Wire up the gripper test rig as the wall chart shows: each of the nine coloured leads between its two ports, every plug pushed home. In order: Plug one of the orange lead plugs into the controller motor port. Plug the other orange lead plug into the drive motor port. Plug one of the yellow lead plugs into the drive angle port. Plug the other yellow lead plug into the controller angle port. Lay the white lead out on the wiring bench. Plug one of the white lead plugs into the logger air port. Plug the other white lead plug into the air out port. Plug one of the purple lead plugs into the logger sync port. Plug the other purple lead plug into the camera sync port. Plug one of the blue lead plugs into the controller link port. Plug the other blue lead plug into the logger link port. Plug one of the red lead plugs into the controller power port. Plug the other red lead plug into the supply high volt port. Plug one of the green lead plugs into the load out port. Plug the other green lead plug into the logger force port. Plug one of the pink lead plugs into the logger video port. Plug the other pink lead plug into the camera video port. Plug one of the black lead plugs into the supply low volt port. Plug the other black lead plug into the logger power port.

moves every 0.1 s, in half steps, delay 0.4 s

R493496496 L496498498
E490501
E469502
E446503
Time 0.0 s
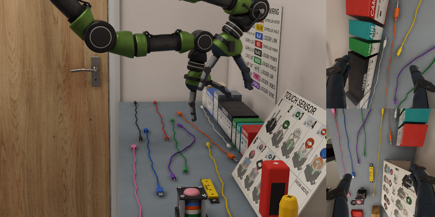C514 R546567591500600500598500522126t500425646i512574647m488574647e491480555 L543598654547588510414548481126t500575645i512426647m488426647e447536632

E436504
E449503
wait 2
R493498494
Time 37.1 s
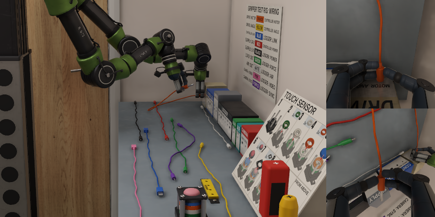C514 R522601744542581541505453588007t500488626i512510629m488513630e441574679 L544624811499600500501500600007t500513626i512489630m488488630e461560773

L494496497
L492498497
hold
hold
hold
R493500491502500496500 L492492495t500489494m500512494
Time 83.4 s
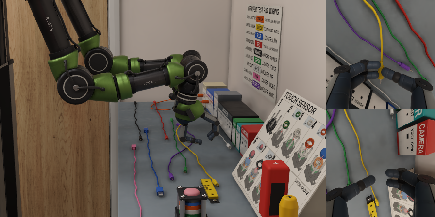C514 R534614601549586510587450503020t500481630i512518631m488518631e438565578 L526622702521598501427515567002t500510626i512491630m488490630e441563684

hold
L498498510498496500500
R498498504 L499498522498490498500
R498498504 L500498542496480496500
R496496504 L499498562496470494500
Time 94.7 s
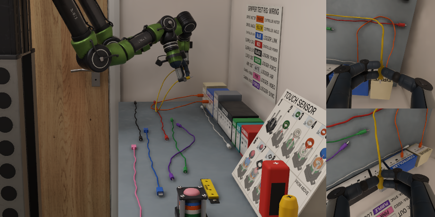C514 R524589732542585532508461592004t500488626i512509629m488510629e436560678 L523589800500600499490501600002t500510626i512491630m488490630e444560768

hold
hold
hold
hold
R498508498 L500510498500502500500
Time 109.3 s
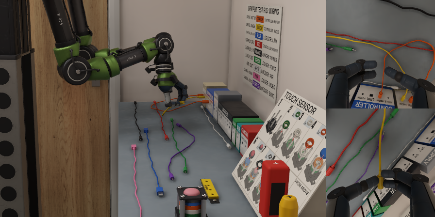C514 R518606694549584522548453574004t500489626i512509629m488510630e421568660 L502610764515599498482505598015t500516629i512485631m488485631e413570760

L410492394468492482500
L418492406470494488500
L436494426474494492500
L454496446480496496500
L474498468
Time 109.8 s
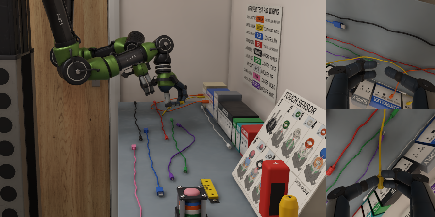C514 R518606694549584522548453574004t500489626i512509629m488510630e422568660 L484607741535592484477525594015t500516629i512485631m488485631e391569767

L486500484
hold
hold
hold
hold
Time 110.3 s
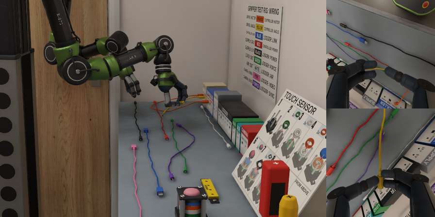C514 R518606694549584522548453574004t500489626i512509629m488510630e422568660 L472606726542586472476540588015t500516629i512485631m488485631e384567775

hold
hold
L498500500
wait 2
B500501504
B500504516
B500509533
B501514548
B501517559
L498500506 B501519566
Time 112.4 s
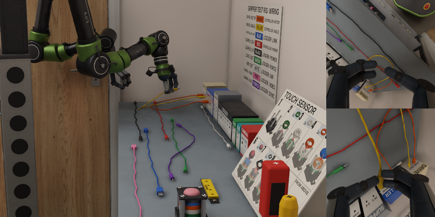C514 R511606760538585538518453587004t500489626i512509629m488510630e435568693 L456606773549586488445542573015t500516629i512485631m488485631e356567786

B501501503
B500500502
B500501504
B500501506
B501502508
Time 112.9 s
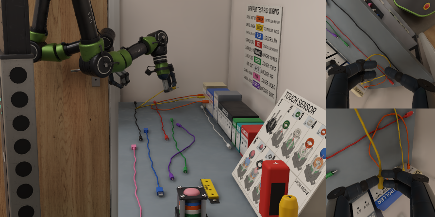C514 R510606767536585540514453587004t500489626i512509629m488510630e436568697 L455606777550586490442541570015t500516629i512485631m488485631e354567786

B501502510
B502503511
B502503512
B502504513
B501504514
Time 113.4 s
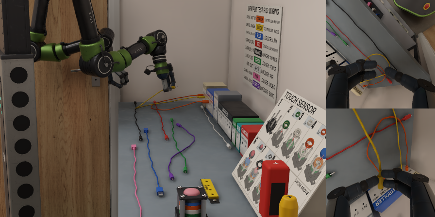C514 R509606770535584541512453587004t500489626i512509629m488510630e437568699 L454606779550586491441541569015t500516629i512485631m488485631e353567787

B502504515
B502504516
B502504517
B502504518
B502504518
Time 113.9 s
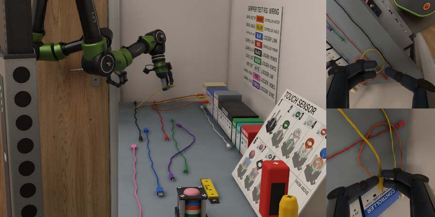C514 R507606777533584542509453588004t500489626i512509629m488510630e437568703 L451606784550586493438541567015t500516629i512485631m488485631e350567787

B502505518
B502505518
B503505518
B503504517
B502504516
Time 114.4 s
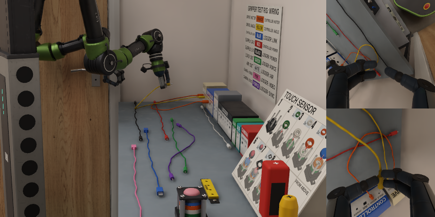C514 R503606789530584544502453588004t500489626i512509629m488510630e439568710 L447606791550586497433541562015t500516629i512485631m488485631e345567788

B502504516
B502504516
B502503514
B501503513
B501503512
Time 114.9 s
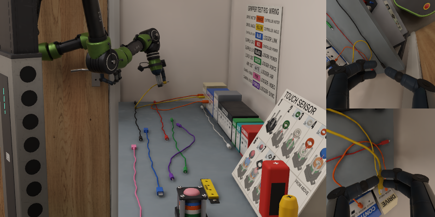C514 R499606799527585546497453588004t500489626i512509629m488510630e440568717 L443606798551586500430541558015t500516629i512485631m488485631e342567788

B501503511
B501502509
B501502507
B501502506
B501501504
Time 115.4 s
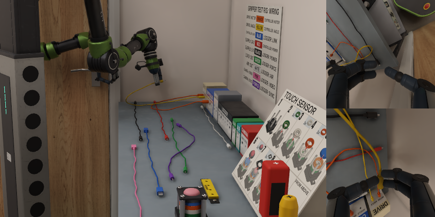C514 R495606806525584547493453588004t500489626i512509629m488510630e440568721 L439606803551586502427541554015t500516629i512485631m488485631e339567788

hold
B500500501
B500501502
B500501503
B501501504
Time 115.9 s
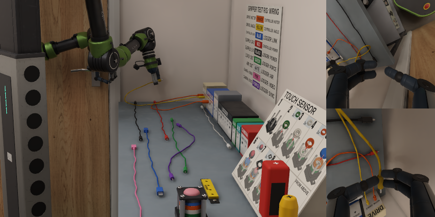C514 R493606810524584548490453588004t500489626i512509629m488510630e440568723 L437606805550586504426541552015t500516629i512485631m488485631e338567788

B501501506
B501502507
B501502507
B501502508
B501502508
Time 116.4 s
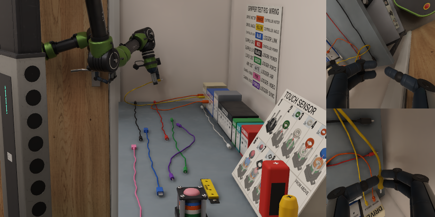C514 R492606812523584548490453588004t500489626i512509629m488510630e440568724 L436606806550586504425541552015t500516629i512485631m488485631e337567788

B501502508
B501502507
B501502506
B500501505
B500501504
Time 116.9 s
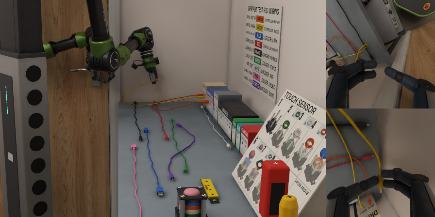C514 R489606816522584549487453587004t500489626i512509629m488510630e440568728 L434606809550586506424541550015t500516629i512485631m488485631e335567788

hold
hold
hold
R508498491
R520498481497500500500 Lt500501501
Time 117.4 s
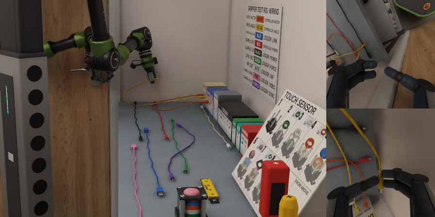C514 R488606819521584549485453587004t500489626i512509629m488510630e440568729 L432606811550586507423541548014t500516629i512485631m488485631e334567788

R541498461493498499500
R560498444489496498500
R580500427484496499500
R597500412480496498500
R606498405477496498500
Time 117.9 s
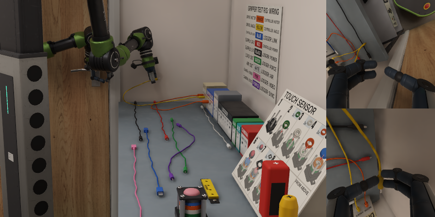C514 R489606818521585549485453587004t500489626i512509629m488510630e440568729 L432606811550586507422541548015t500516630i512485631m488485631e334567788

R610498403473496497500t500509495i500492496m500490495 Lt500500499
R609500405472496498500
R606506410469498499500
R596518425469498501500i500491495
R585534442471498506500
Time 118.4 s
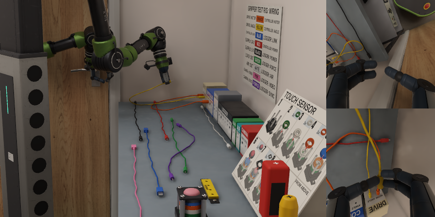C514 R507606802520590539482464592003t500490625i512509629m488510630e444568727 L432606811550586507422541548015t500517630i512485631m488485631e334567788

R571552464472498513500
R560564482474500517500
R551566495475500518500
R544560502477500519500
R540546504481500518500
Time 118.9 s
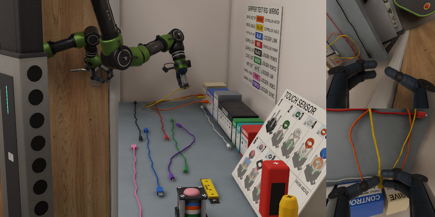C514 R527610786517596521480483597002t500490626i512509630m488510630e452565730 L432606811550586507422541548015t500516629i512485631m488485631e334567788

R534530504482500516500
R526514502486500512500
R516504501492500509500
R508500500496500504500 Lt500501501
hold
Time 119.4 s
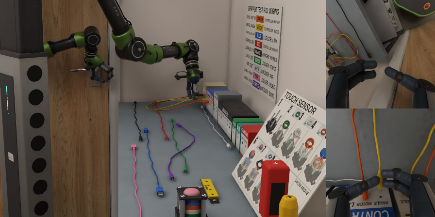C514 R537622785504600505481496598002t500490626i512509630m488510630e466558741 L432606811550586507422541548015t500516629i512485631m488485631e334567788

R500498500
hold
hold
Lt500499500
hold
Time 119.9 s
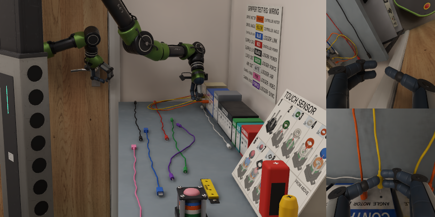C514 R540624785499600500482500598002t500490626i512509630m488510630e473552746 L432606811550586507422541548016t500517630i512485631m488485631e334567788

R497498500
L499500499t500500499
hold
R497498500
hold
hold
hold
hold
hold
Lt500500501
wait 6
R500498500
R503498500499500504500 Lt500500499
R508498500499502507500
R513498501498502511500
R516498501499502513500
R514498499499500513500
R514498499499500510500
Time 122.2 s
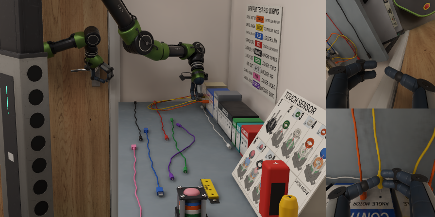C514 R540624786498600500482500598002t500490626i512509630m488510630e474551747 L432606811550586507423541548015t500516630i512485631m488485631e334567788

R513496501
R513496501
R516496501
R520496502 Lt500500501
R524496503
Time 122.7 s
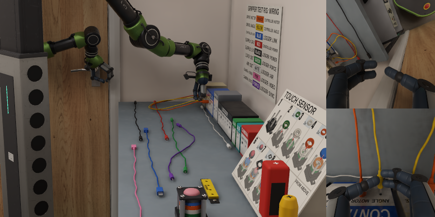C514 R542624786491600499482500598002t500490626i512509630m488510630e480545750 L432606811550586507423541548015t500516629i512485631m488485631e334567788

R528494502
R533494503
R501496499501500499500
hold
hold
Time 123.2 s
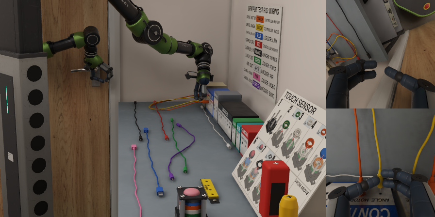C514 R543624786489599498482500598002t500490626i512509631m488510630e484541752 L432606811550586507423541548015t500516630i512485631m488485631e334567788

Rt500510495i500490494m500489494
hold
Lt500501499
R500494497501502499500
R497494497
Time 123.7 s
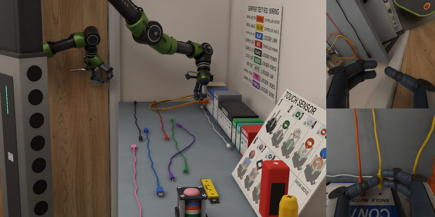C514 R543624786489599498482500598002t500490626i512509631m488510630e483542752 L432606811550586507422541548015t500516630i512485631m488485631e334567788

R491494498
R486494498500500497500
R484492496501498496500t500506496i500493495m500492495
R487490496501496496500 Lt500499501
R491490498i500493496
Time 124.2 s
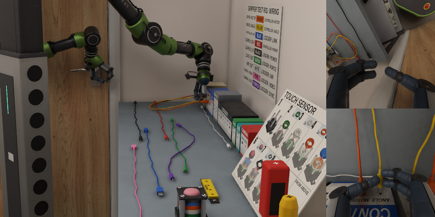C514 R543624786489599499483499598002t500490627i512509631m488510631e482543751 L432606811550586507423541548015t500517629i512485631m488485631e334567788

Rt500506497
hold
hold
hold
Lt500500499
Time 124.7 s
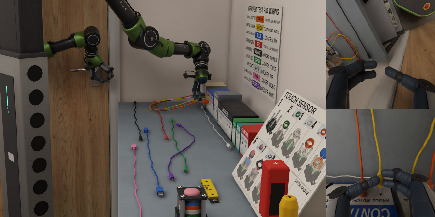C514 R541622786491600499481499598002t500490626i512509631m488509631e478548749 L432606811550586507423541548015t500516630i512485631m488485631e334567788

hold
hold
Lt500501500
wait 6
Rt500507496i500494497
R501498501
R504496501 Lt500500501
R509496502
R510496501
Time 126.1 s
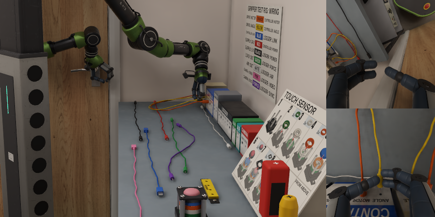C514 R541622786491600499481499598002t500490627i512509631m488509631e478548749 L432606811550586507423541548015t500517629i512485631m488485631e334567788

R513498501
R513498501500502500500
R513498501
R516494501t500508495i500493496m500491495
R521494500t500509494i500492495m500490494 Lt500499499
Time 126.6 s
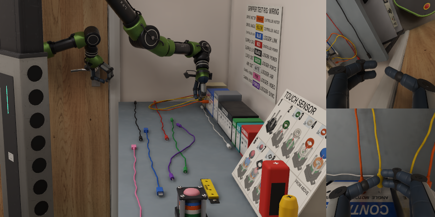C514 R543622786491600499481499598002t500490627i512509631m488509631e480546750 L432606811550586507423541548015t500517630i512485631m488485631e334567788

R526494502t500510493i500491494m500489493
R528494502t500509494i500489492
R501500499500500500500
hold
Lt500501500
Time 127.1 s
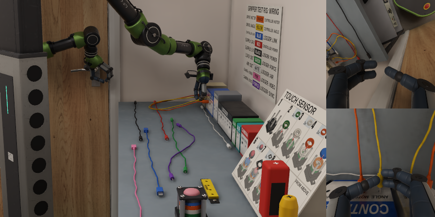C514 R543623786490600499482499598002t500490627i512510632m488510631e482543751 L432606811550586507423541548014t500516629i512485631m488485631e334567788

hold
hold
hold
R497496497
R493496496
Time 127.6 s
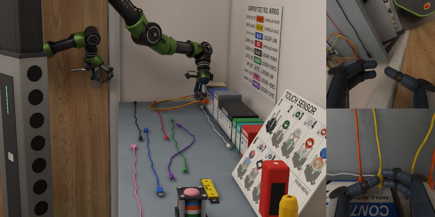C514 R543623786490599499482500598002t500490627i512509632m488510630e482543751 L432606811550586507422541548014t500516629i512485631m488485631e334567788

R484496496
R479496497t500508495i500492494m500491495
R480492495501498499500t500506497i500494496m500493496 Lt500500501
R486490495501496499500
R491492495
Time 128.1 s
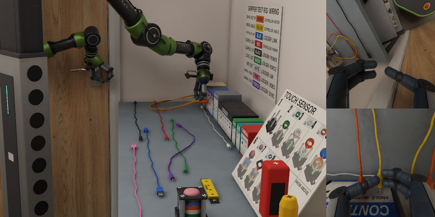C514 R543623786490600499482499598002t500490627i512509631m488509630e481544751 L432606811550586507423541548015t500517629i512485631m488485631e334567788

hold
Lt500500499
hold
hold
R500498500
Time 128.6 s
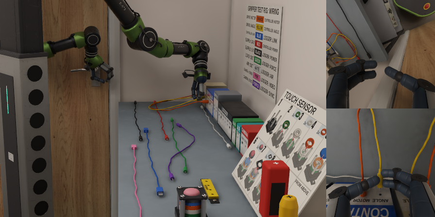C514 R540622786491600499480499598002t500490627i512509631m488509630e477548748 L432606811550586507423541548015t500517630i512485631m488485631e334567788

R501500501
R504502501
R507504501501500501500
R510504501t500507496i500494497m500492496
R513502501
R513500501
R513498501
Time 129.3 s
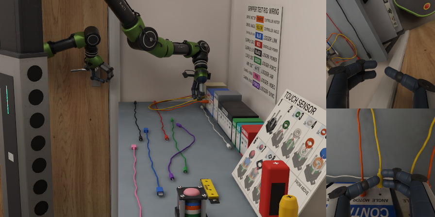C514 R541622786491600499480499598002t500490627i512509631m488509630e478547749 L432606811550586507423541548015t500517629i512485631m488485631e334567788

R513498501 Lt500500501
R514496502t500507495m500492495
R518496501t500509494i500493495m500491494
R523494502t500510493i500491494m500490494
R526494502m500489493
